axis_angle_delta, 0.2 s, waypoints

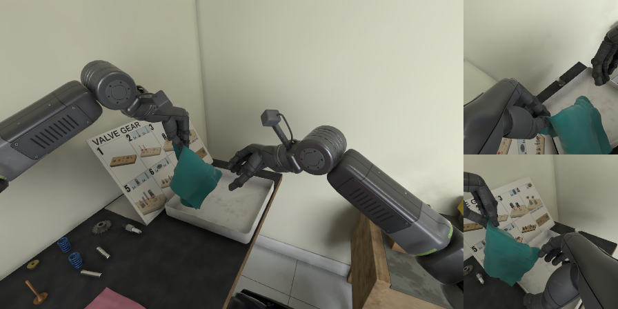R 593 82 209, -11 72 -69, 98 18 3, 63, tips 15 8 125, 21 86 125, 4 86 125, -13 87 122, -28 88 110. L 637 221 263, 16 -7 -98, -91 37 -18, 0, tips 16 -42 124, 22 -52 126, 3 -48 125, -13 -47 122, -27 -49 110. Base. Head 9 20. Camera 164 15 504, 87 14 -48, 15 -99 -2

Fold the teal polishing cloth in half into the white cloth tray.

right position: 0.8 0.3 0.2; rotation: 0.25 0.55 0.80 2.1; gripper: 6.3; thumb: 0.0 0.1 0.0; index: 0.0 -0.1 0.0; middle: 0.0 0.0 0.0; ring: 0.0 -0.1 0.0; little: 0.0 0.1 0.0
left position: 0.0 0.2 0.0; rotation: 0.00 -0.05 -1.00 7.4; thumb: 0.6 -4.5 -3.0; index: -0.4 2.8 -1.5; middle: 0.2 1.4 -0.8; ring: 0.0 0.0 0.0; little: 0.0 0.0 0.0
base: 0.0 0.0 0.0
head: 0.4 0.2
